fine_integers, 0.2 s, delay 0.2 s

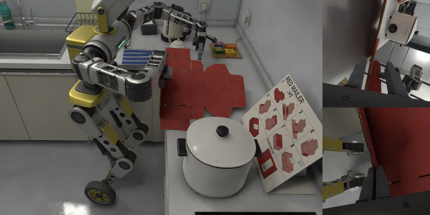R 303 10 112, -3 36 -93, 98 19 4, 2. L 448 303 146, 16 -91 -37, 8 -37 93, 34. Base. Camera 573 -1060 896, -18 74 -64, 97 26 2
30270,1007,11224,-18113,-22136,-3751,236,44769,30301,14605,19467,1844,1051,3382,0,0,0

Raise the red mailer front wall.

30321,992,11115,-18026,-21973,-3909,0,45277,29737,13778,19368,1710,867,3382,1,-1,3
